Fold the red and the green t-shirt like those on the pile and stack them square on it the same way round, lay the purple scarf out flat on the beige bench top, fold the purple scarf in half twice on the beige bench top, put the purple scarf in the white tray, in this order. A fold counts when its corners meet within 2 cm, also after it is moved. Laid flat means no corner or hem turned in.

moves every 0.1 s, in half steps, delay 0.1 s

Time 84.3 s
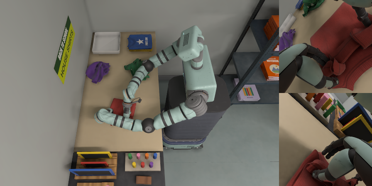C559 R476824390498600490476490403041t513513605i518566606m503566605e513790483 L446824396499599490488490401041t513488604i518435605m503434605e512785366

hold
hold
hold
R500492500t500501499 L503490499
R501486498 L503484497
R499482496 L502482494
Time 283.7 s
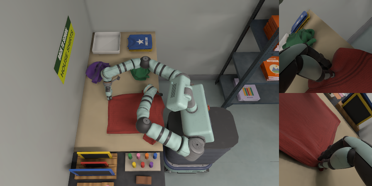C559 R442829438500600499495499400000t511535606i518543605m504544607e509785487 L517829450500600500504500400002t512471605i519458606m504457605e504764357

hold
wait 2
R500504500
hold
R503502499
hold
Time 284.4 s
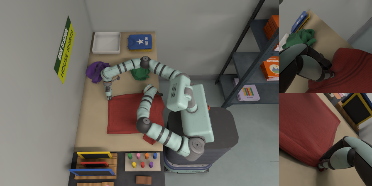C559 R442829438500600499495499400000t511535606i515544605m503544607e508785487 L517829450500600500504500400002t512471605i519458606m504457605e504764357

hold
R501496498 L502492494
R501490498 L501482490
R502482494 L503470486502502501500
R503476491 L504462482
R502474488502500501500 L505460479i497514493
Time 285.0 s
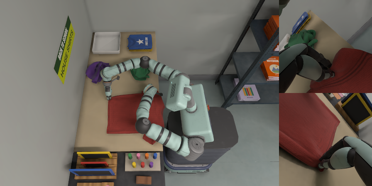C559 R442827438500600500495500400000t511535606i515544605m503544607e508784487 L516826448500600500504500400001t513471605i519457606m504457605e504762355

R502476488 L504464476
R501478485 L501468471
R501480484500498500500 L503470467
R502482482 L503474465
R503482480 L502478463i497514494
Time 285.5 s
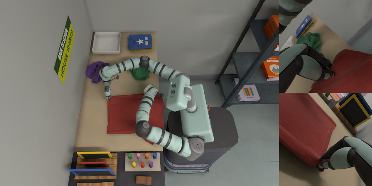C559 R441821435500600500496500400000t511535606i515544605m503544607e507781485 L517817441500600501504501400001t513471605i519457605m504456605e503756348

R501484477 L503484461
R503486473 L503488459
R503490473 L502492458i498515493m500508496
R501494477 L501496460t503476490
R502502482 L502506463e498500470
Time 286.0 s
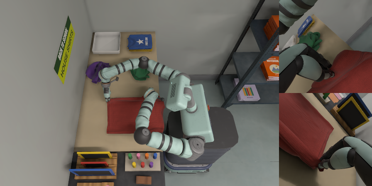C559 R441818429500600500496500400000t511535606i515544605m503544607e506780482 L517813431500600501504501400001t512471605i518457606m503457605e503753337

R503510484 L503516465
R505514487 L504524470
R503520491 L503532473
R501522496 L501534477
R503522499 L501534484
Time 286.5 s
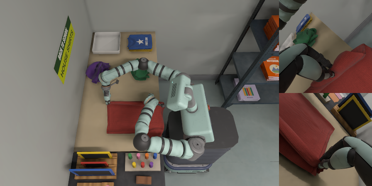C559 R441822425500600500496500400000t511535606i515544605m503544607e505781480 L517818422500600501504501400001t512471605i519457606m502457605e501755330

R502516501 L504528489
R502510501 L504518493
R504504499 L503508497
hold
R503498499
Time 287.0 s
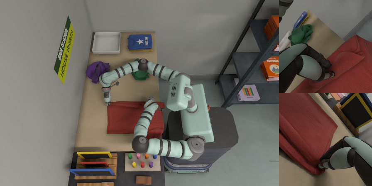C559 R441826425500600500496500400000t510535606i515544605m503544607e505784481 L517825420500600501504501400001t512471605i519457606m502457605e500759329

hold
Rt504525490
Rt504515494i502494497m500496497 Lt502484494i498506497m501501498
Rt503497499i502508500m500509499 Lt501500498i499492500m501490500
Rt503485499i502518500m500515499 Lt501511499i500482500m501485500
Rt502481499i501518500 Lt501515500i500483500m501487500
Rt500481499i501514500m500513499 Lt501515500i500485499m501487500
